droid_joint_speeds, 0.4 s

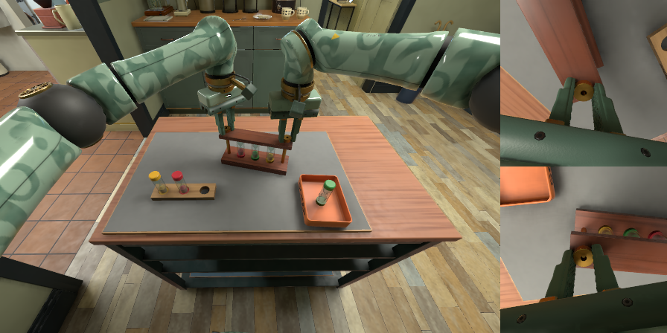R joints 118 12 -104 68 -105 102 13, 608 -64 914, 0 0 -100, -17 99 0, 22. L joints 104 15 -79 62 127 -123 -45, 637 109 912, -1 0 -100, -71 70 0, 22. Torso joints 203. Camera 207 6 1233, 66 5 -75, 8 -100 0

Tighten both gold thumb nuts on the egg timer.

[-0.06, 0.01, 0.10, 0.00, -0.12, 0.08, 1.72, 1.00, -0.17, -0.06, 0.34, -0.01, -0.12, -0.31, -1.60, 1.00, 0.000]
